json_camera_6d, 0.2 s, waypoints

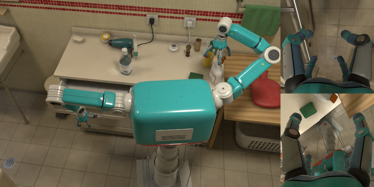R 453 -228 1698, 2 63 78, 0 78 -63, 126, tips 0 -72 123, 72 0 123, 0 72 123, -72 0 123. L -364 186 1923, 6 48 88, 60 69 -41, 79, tips 0 46 123, 46 0 123, 0 -46 123, -46 0 123. Base. Camera 2379, -3 -63 -77
{"right": {"position": [0.453, -0.228, 1.698], "rotation": [1.000, -0.014, -0.013, 0.003, 0.777, -0.629], "gripper": 0.126, "thumb": [0.000, -0.072, 0.123], "index": [0.072, 0.000, 0.123], "middle": [0.000, 0.072, 0.123], "ring": [-0.072, 0.000, 0.123]}, "left": {"position": [-0.364, 0.186, 1.923], "rotation": [0.801, -0.545, 0.246, 0.596, 0.688, -0.415], "gripper": 0.079, "thumb": [0.000, 0.046, 0.123], "index": [0.046, 0.000, 0.123], "middle": [0.000, -0.046, 0.123], "ring": [-0.046, 0.000, 0.123]}, "base": [0.000, 0.000, 0.000]}

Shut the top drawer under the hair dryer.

{"right": {"position": [0.453, -0.228, 1.698], "rotation": [1.000, -0.026, -0.005, 0.016, 0.777, -0.629], "gripper": 0.126, "thumb": [0.000, -0.072, 0.123], "index": [0.072, 0.000, 0.123], "middle": [0.000, 0.071, 0.123], "ring": [-0.071, 0.000, 0.123]}, "left": {"position": [-0.364, 0.211, 1.945], "rotation": [0.801, -0.544, 0.249, 0.596, 0.689, -0.413], "gripper": 0.080, "thumb": [0.000, 0.047, 0.123], "index": [0.047, 0.000, 0.123], "middle": [0.000, -0.047, 0.123], "ring": [-0.047, 0.000, 0.123]}, "base": [-0.001, 0.000, -0.001]}
